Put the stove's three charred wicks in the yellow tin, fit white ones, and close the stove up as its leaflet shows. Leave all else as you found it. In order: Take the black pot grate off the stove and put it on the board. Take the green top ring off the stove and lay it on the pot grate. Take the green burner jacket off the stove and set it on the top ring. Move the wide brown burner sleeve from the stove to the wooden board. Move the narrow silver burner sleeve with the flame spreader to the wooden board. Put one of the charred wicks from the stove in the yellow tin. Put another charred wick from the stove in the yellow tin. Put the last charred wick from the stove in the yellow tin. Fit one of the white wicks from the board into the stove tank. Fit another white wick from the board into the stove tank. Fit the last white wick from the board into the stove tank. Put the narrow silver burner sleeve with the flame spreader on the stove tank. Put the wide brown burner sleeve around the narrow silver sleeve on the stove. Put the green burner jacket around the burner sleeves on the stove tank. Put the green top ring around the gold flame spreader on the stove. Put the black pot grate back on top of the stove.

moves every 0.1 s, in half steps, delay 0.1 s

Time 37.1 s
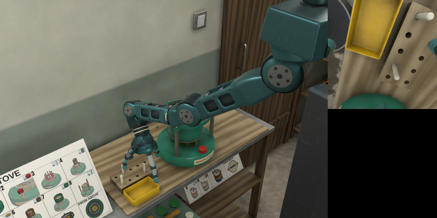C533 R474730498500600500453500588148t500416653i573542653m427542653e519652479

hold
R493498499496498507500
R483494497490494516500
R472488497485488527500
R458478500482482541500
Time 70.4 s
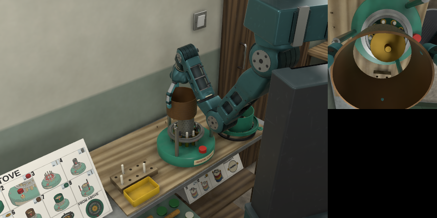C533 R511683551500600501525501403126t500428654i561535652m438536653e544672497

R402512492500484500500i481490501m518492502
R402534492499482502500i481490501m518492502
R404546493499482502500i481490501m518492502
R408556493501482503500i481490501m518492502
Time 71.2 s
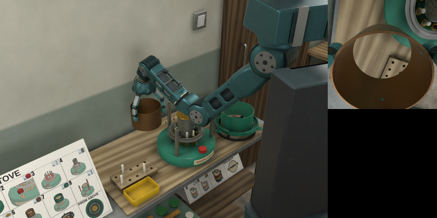C533 R470699548501600499550499414126t500428653i561535652m438536653e527664495

R448594496501482503500t501507501i481490501m518493501
R466600498501484503500t501507501i481490501m518493502
R479604499501484503500t501507501i481490501m518493502
R491596499501484503500t501507501i481490501m519493502
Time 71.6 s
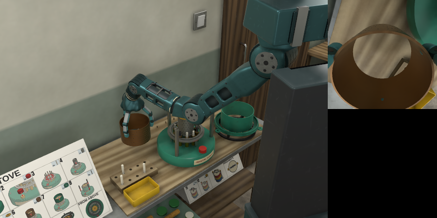C533 R460720547501600499561498421126t500428653i561535652m439535652e524661496

R497582501502486504500t501507502i481490502m519493502
R502560501502490504500t501507502i481490502m519493502
R502536501t501507502i481490502m519494502
R500516500t501508501i481490501m519494502
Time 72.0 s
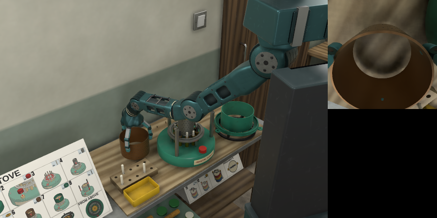C533 R459735547500600500568500426126t500427654i561535653m439535653e523659497

R500504500500500500500t501507501i481490501m519494502
Rt501507501i481490501m519494502
Rt501507501i482490501m519494501
Rt501507501m519494501
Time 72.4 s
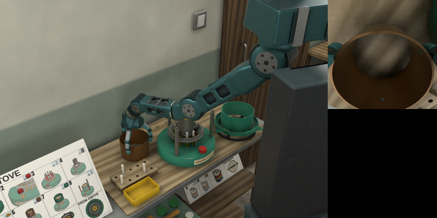C533 R459736547500600500568500427126t500427653i561535652m439535653e522659497

Rt501507501m519494501
Rt500504501i491495502m509497502
Rt500500501i500500501m500500501
R502498501t500499500i501500500m499501500
Rt500498500i501501500m499501500
R500486500t500498500i501501500m499501500
R500464500t500497500i502501500m498501500
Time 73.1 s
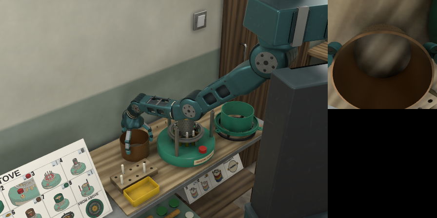C533 R459735547500600500568500426131t500425653i564537652m436537653e523660497

R503438499500508500500t500494500i507504500m494503500
R506416499500516500500t500496499i506503500
R514404499500522500500
R531404503500524500500
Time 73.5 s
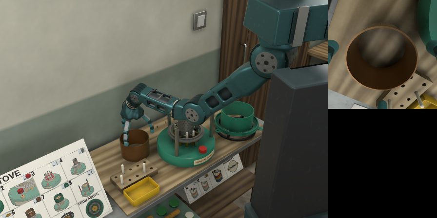C533 R461719547499600500560500420144t500420653i570540652m431540653e525663494

R551414505498524499500
R567424506499524497500
R580438507499524497500
R591448509498524499500
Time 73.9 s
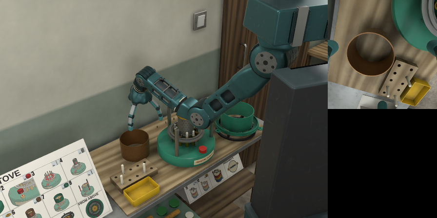C533 R472703548499600501547501412144t500420652i570540652m430540653e529666494

R598458508498524499500
R600468509499524497500
R601476511499524497500
R604480510499524497500
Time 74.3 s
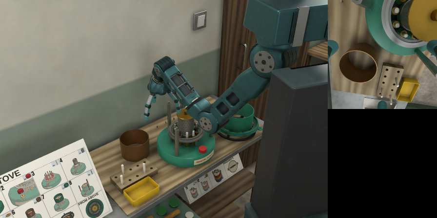C533 R492695549499600501531501405144t500420652i570540652m430540653e538671493

R601488508498522499500
R594498508498522499500
R576514507499518497500
R549530504499514497500
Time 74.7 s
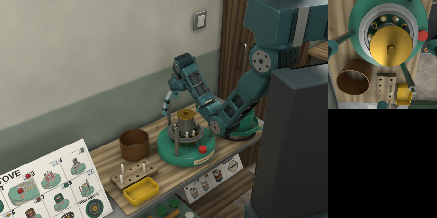C533 R514694551499600500514500401144t500420652i570540652m430540653e549676491

R524530503499510497500
hold
hold
hold
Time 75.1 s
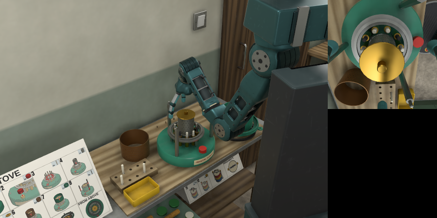C533 R517698551500600500509500400144t500420652i570540652m430540653e551677490

R500500500
R500502500t500506500i495497500m505497500
Rt500512500i490494500m509495500
R500502500t500512500i490494500m510494500
R500502500t500508500i490494500m509495500
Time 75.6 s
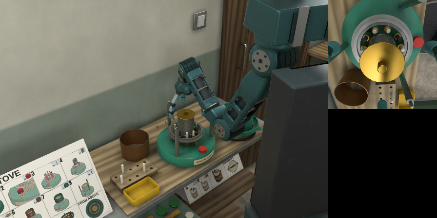C533 R517698551500600500510500400133t500425653i565538653m435538653e551677490

R500508500t500505500i490494500m510494500
R500514500501500503500t500504500i490494500m510494500
R500526500t500505500i490494500m510494500
R502540501500500500500t500507500i490494500m510494500
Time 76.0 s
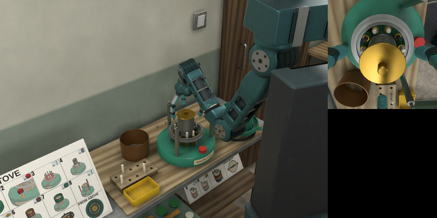C533 R517700551499600500510500400106t500435653i552530652m448530653e552678488

R502546501t500508500i490494500m510494500
R500542500t500508500i490494500m510494500
R500528500t500508500i490494500m510494500
R501514498t500508500i490494500m510494500
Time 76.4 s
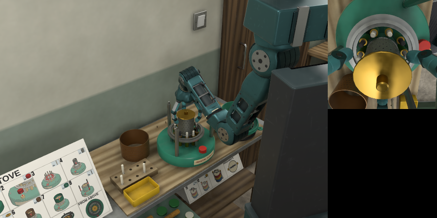C533 R517709552500600500509500400082t500444653i540523653m460523653e554679485

R500504500t500509500i496497500m505497500
R500502500t500512500i501500500m500500499
R500504500t500512500
Rt500500499i496498499m504498499
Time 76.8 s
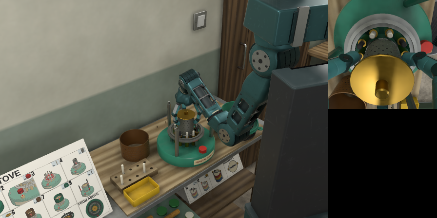C533 R517710551500600500510500400069t500456653i537521653m463521653e555679485

R500492500t500500499i490494498m510494498
R500472500t500503498i485491496m515492497
R501452506t500508498m514492496
R504440509m513492497
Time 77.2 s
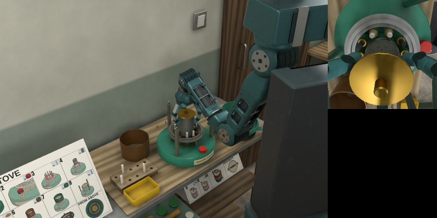C533 R517707552500600500510500400066t500456652i535520652m465520652e553678487

R511450528t500507499
R522472556
R531498580
R536518595
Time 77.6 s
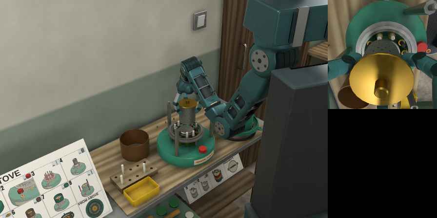C533 R521699560500600500510500400066t500457652i535520652m465520652e552675496

R538532598
R538540598
R535550592
R534560586
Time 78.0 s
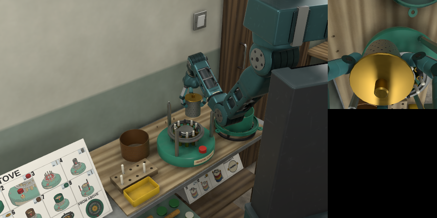C533 R529706581500600499510499400066t500457652i535520652m465520652e554669507

R530572577
R525584567
R516590547
R510588530503498499500
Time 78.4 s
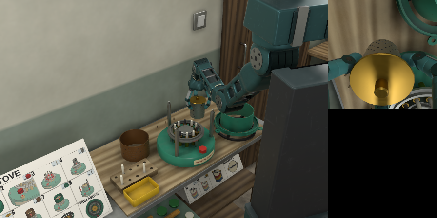C533 R534720595500600499509499400066t500457652i535520652m465520652e555664515

R503572514504496500500
R501548503503496502500
R498526499i487491497
R498510499i487491497
